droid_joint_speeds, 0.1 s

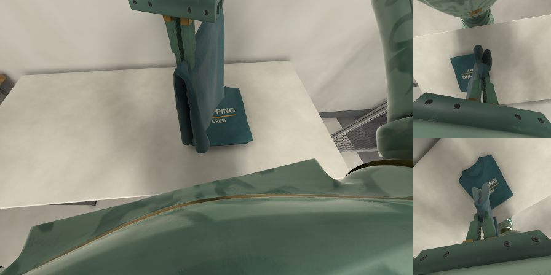R joints 112 22 -81 75 155 -139 -40, 514 -122 432, 0 0 -100, -50 -87 0, 7. L joints 112 6 -74 97 159 -133 116, 350 -31 432, 0 0 -100, 49 87 1, 6. Torso joints 376. Base. Camera 115 -15 591, 43 -10 -90, -22 -97 0

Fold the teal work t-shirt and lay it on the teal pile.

[-0.02, -0.01, 0.01, -0.04, -0.01, -0.01, -0.03, 0.96, -0.01, -0.01, -0.01, -0.04, -0.01, -0.01, -0.02, 0.97, 0.000, -0.034, -0.176, -0.20]
